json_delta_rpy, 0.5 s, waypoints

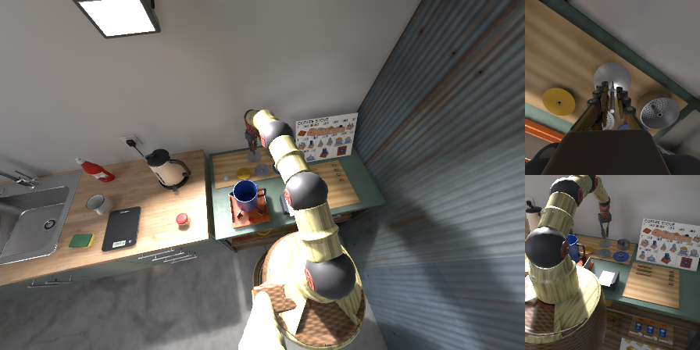R 805 161 945, 0 0 -100, 66 -75 0, 15. Base. Camera 50 187 1899, 49 -6 -87, -11 -99 0

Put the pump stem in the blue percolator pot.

{"arm": {"position": {"x": -12.5, "y": 2.2, "z": 127.5}, "grip": 0.00}}
